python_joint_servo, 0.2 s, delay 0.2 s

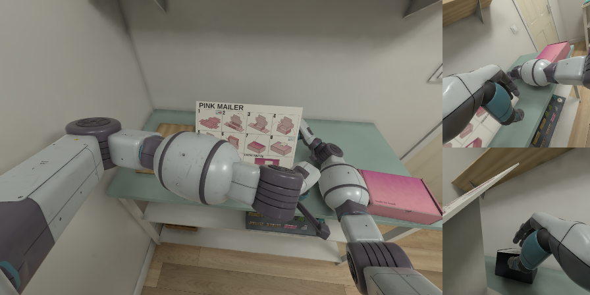R joints 49 20 -10 56 128 -50 -78, 889 -201 885, 43 81 -41, 60 9 80, 39, tips 21 28 153, 30 87 155, 6 88 154. L joints 86 21 -92 131 21 -81 74, 474 -188 987, 17 -13 -98, -78 58 -21, 37, tips 22 -29 153, 30 -87 154, 6 -87 154. Torso joints 512. Base. Head 6 47. Camera 173 8 1483, 68 7 -73, 10 -99 0
right.servo_j([0.851, 0.341, -0.176, 0.972, 2.234, -0.869, -1.358])
right.gripper.move(0.039)
right.move_thumb(0.021, 0.028, 0.153)
right.move_index(0.030, 0.087, 0.155)
right.move_middle(0.006, 0.088, 0.154)
left.servo_j([1.505, 0.373, -1.607, 2.289, 0.359, -1.409, 1.290])
left.gripper.move(0.037)
left.move_thumb(0.022, -0.029, 0.153)
left.move_index(0.030, -0.087, 0.154)
left.move_middle(0.006, -0.087, 0.154)
torso.move(0.512)
base.move(0.000, 0.000, 0.000)
head.move(0.101, 0.818)

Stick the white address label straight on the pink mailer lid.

right.servo_j([0.857, 0.337, -0.176, 0.960, 2.233, -0.872, -1.364])
right.gripper.move(0.031)
right.move_thumb(0.021, 0.034, 0.153)
right.move_index(0.030, 0.083, 0.155)
right.move_middle(0.006, 0.084, 0.154)
left.move_thumb(0.022, -0.030, 0.153)
left.move_index(0.030, -0.086, 0.155)
